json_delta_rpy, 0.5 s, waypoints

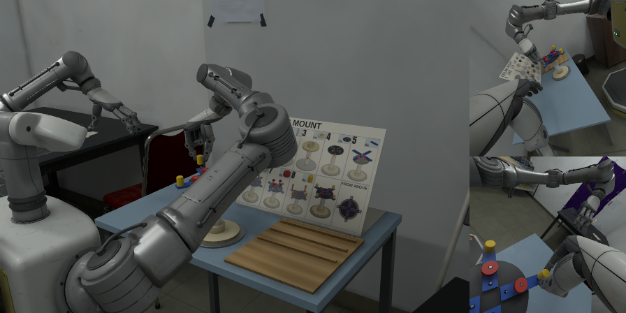R 585 115 203, 0 1 -100, -34 94 1, 4, tips 16 36 134, 17 64 135, 7 49 68, -11 47 60. L 509 448 235, 0 0 -100, -36 93 0, 104, tips 6 35 118, 25 -136 118, 7 -137 118, -12 -138 114. Base. Camera -252 -830 611, 68 66 -31, 68 -73 -5

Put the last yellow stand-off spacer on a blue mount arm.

{"right": {"position": {"x": 0.8, "y": -0.6, "z": -9.7}, "rotation": {"roll": 0.3, "pitch": 0.4, "yaw": 0.0}, "grip": 0.00, "thumb": {"thumb_x": 0.7, "thumb_y": 15.2, "thumb_z": -4.7}, "index": {"index_x": 2.0, "index_y": -14.0, "index_z": -5.4}, "middle": {"middle_x": -0.1, "middle_y": 0.0, "middle_z": -0.1}, "ring": {"ring_x": -0.7, "ring_y": -0.6, "ring_z": -0.2}}, "left": {"position": {"x": 0.1, "y": -0.1, "z": -0.1}, "thumb": {"thumb_x": -0.3, "thumb_y": -0.1, "thumb_z": 0.0}, "middle": {"middle_x": 0.0, "middle_y": -0.2, "middle_z": -0.1}, "ring": {"ring_x": 0.0, "ring_y": 0.0, "ring_z": 0.1}}}
